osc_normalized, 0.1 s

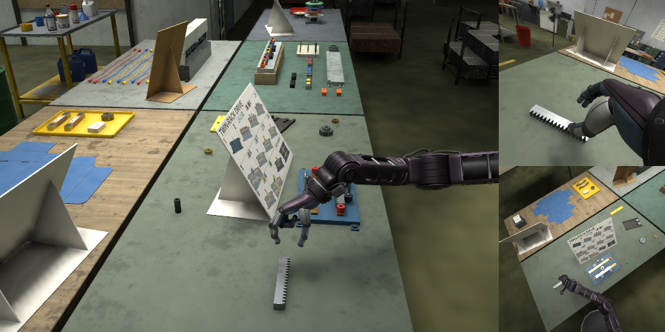R 639 119 102, -4 43 -90, 96 27 8, 39, tips 13 14 105, 20 65 105, 5 65 105, -8 33 55, -18 32 50. Base. Camera 373 934 739, 36 -81 -46, -92 -40 -2

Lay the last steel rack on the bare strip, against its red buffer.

[0.000, 0.034, -0.095, 0.000, 0.000, 0.000, 0.03, 0.000, 0.000, 0.000, 0.000, 0.000, 0.000, 0.000, 0.000, 0.000, 0.000, 0.000, 0.000, 0.000, 0.000, 0.000, 0.000, 0.000, 0.000]
